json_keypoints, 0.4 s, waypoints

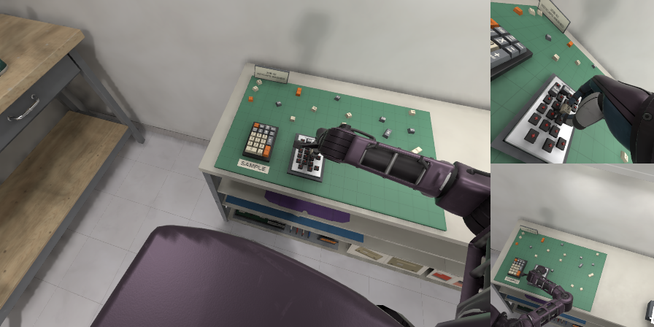R 494 -30 49, -1 0 -100, 99 11 -1, 12, tips 13 22 104, 13 57 105, 5 36 60, -8 34 53, -18 33 48. Base. Camera 109 25 587, 42 20 -89, 42 -91 0
{"arm": {"points": [494.6, -30.7, 168.9, 477.9, -32.0, 49.0, 509.3, -28.6, 48.8], "thumb": [12.8, 22.4, 104.1], "index": [12.9, 56.8, 105.3], "middle": [5.4, 36.4, 60.5], "ring": [-8.1, 33.9, 53.5], "little": [-17.9, 33.3, 48.3]}, "base": [0.0, 0.0, 0.000]}

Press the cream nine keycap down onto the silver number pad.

{"arm": {"points": [491.9, -32.5, 178.6, 462.0, -35.5, 61.3, 493.2, -32.1, 57.5], "thumb": [13.0, 22.2, 104.1], "index": [12.9, 56.8, 105.4], "middle": [5.4, 36.4, 62.0], "ring": [-8.1, 33.9, 54.9], "little": [-17.8, 32.9, 48.6]}, "base": [0.1, -0.1, 0.000]}
